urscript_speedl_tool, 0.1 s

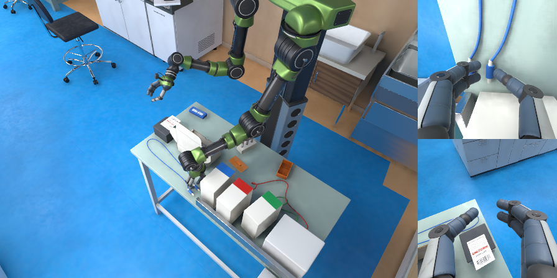R -313 1053 1181, -73 62 -29, -43 -9 90, 30, tips 0 -24 145, 12 23 147, -12 23 146. L -75 1311 783, -14 98 -11, 78 18 60, 20, tips 0 19 145, 12 -19 146, -12 -18 146. Base. Camera 2206, 0 77 64, 100 0 0

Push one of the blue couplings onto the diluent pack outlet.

speedl(in_tool([0.000, 0.000, 0.000, 0.00, 0.00, 0.00]), a=5) # right
rq_move(195) # right
set_thumb([0.000, 0.000, 0.000]) # right
set_index([0.000, 0.000, 0.000]) # right
set_middle([0.000, 0.000, 0.000]) # right
speedl(in_tool([0.003, 0.004, 0.054, -0.26, -0.03, 0.00]), a=5) # left
rq_move(207) # left
set_thumb([0.000, 0.000, 0.000]) # left
set_index([0.000, 0.000, 0.000]) # left
set_middle([0.000, 0.000, 0.000]) # left
set_base([0.000, 0.000, 0.00])
